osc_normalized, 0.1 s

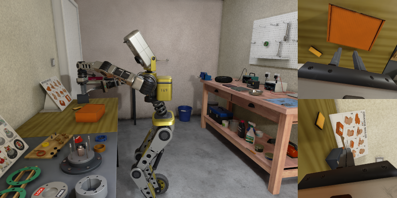R 591 -376 156, 94 30 -19, 18 6 98, 0. L 553 -19 197, 0 0 -100, -1 100 0, 35. Base. Camera -21 1435 514, 5 -97 -24, -100 -4 -1

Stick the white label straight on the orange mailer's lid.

[-0.063, 0.133, 0.001, -0.001, -0.004, -0.027, 1.00, 0.000, 0.000, 0.000, 0.000, 0.000, 0.000, 0.36, 0.000, 0.000, 0.000]
